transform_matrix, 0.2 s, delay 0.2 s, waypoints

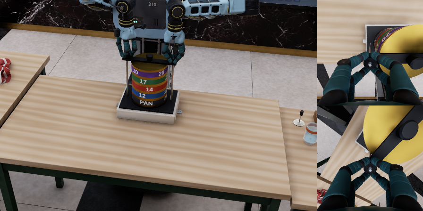R 351 -29 278, 0 -1 -100, 76 65 -1, 0, tips 19 -7 130, 19 9 131, -19 9 130, -19 -7 131. L 347 172 276, 0 1 -100, 1 -100 -1, 1, tips 19 8 130, 19 -10 132, -19 -7 130, -19 8 130. Base. Camera 1892 354 1145, -80 -12 -58, -17 98 3
right matrix: -0.650 0.760 -0.004 0.351 0.760 0.650 -0.005 -0.029 -0.002 -0.006 -1.000 0.278; gripper: 0.000; thumb: 0.019 -0.007 0.130; index: 0.019 0.009 0.131; middle: -0.019 0.009 0.130; ring: -0.019 -0.007 0.131
left matrix: 1.000 0.006 -0.001 0.347 0.006 -1.000 0.006 0.172 -0.001 -0.006 -1.000 0.276; gripper: 0.001; thumb: 0.019 0.008 0.130; index: 0.019 -0.010 0.132; middle: -0.019 -0.007 0.130; ring: -0.019 0.008 0.130
base: 0.000 0.000 0.000

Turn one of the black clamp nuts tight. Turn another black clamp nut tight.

right matrix: -0.096 0.995 0.002 0.351 0.995 0.096 -0.002 -0.030 -0.002 0.002 -1.000 0.279; thumb: 0.019 -0.003 0.129; index: 0.019 0.000 0.127; middle: -0.019 0.002 0.127; ring: -0.019 0.002 0.127
left matrix: 0.822 -0.569 0.002 0.348 -0.569 -0.822 0.004 0.170 -0.001 -0.005 -1.000 0.277; gripper: 0.000; thumb: 0.019 0.004 0.128; index: 0.019 0.002 0.127; middle: -0.019 0.000 0.127; ring: -0.019 0.001 0.127
